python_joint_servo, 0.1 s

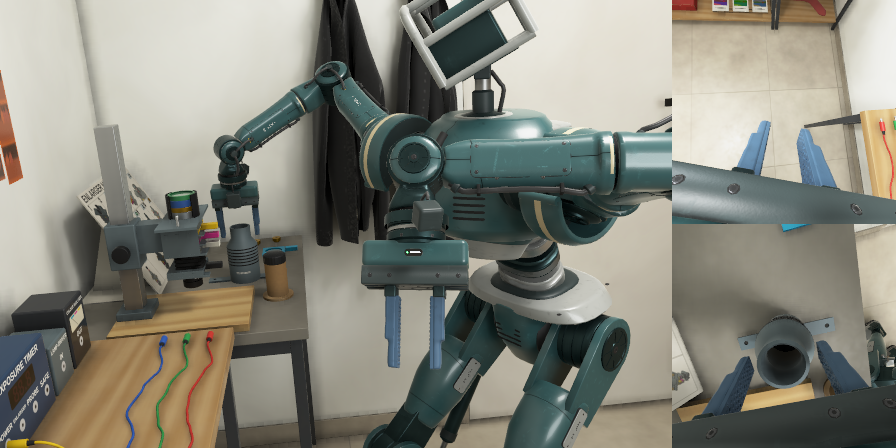R joints 20 121 -47 103 -71 66 -69, 260 -599 127, -7 -11 -99, -87 50 0, 72. L joints 124 59 -114 108 -102 90 -90, 497 354 238, 36 35 -87, 70 -71 0, 32. Torso joints 263. Base. Camera 884 834 562, -51 -81 -27, -83 55 -7
right.servo_j([0.343, 2.117, -0.820, 1.790, -1.243, 1.143, -1.199])
right.gripper.move(0.072)
left.servo_j([2.172, 1.025, -1.992, 1.890, -1.773, 1.578, -1.568])
left.gripper.move(0.032)
torso.move(0.263)
base.move(0.000, 0.000, 0.000)

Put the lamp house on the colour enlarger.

right.servo_j([0.343, 2.118, -0.818, 1.789, -1.242, 1.145, -1.200])
right.gripper.move(0.040)
